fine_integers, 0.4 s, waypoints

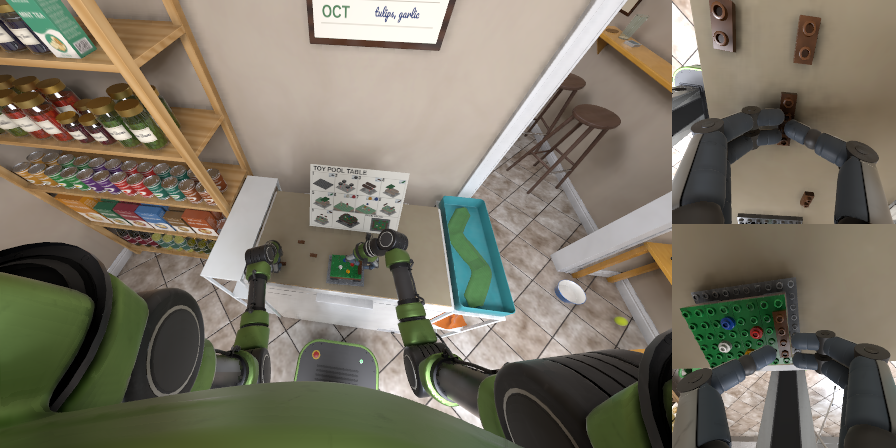R 463 -47 92, 0 5 -100, 0 -100 -5, 15, tips 0 -16 128, 12 16 130, -12 15 130. L 454 311 20, 0 0 -100, 100 5 0, 1, tips 0 9 130, 12 -9 131, -12 -9 131. Base. Camera 102 9 946, 54 7 -84, 13 -99 0
46272,-4686,9216,-30927,17,-35,1464,0,-1631,12848,1152,1554,13002,-1152,1531,13028,45366,31092,1981,-21632,-22735,41,97,0,927,12970,1151,-852,13111,-1152,-909,13100,0,0,0

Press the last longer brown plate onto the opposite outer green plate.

46266,-4667,11261,-30930,6,-5,1572,0,-1721,12936,1151,1548,13094,-1152,1581,13083,45410,31099,1955,-21631,-22736,38,50,0,139,12452,1151,-159,12743,-1151,-258,12733,-7,-7,-3
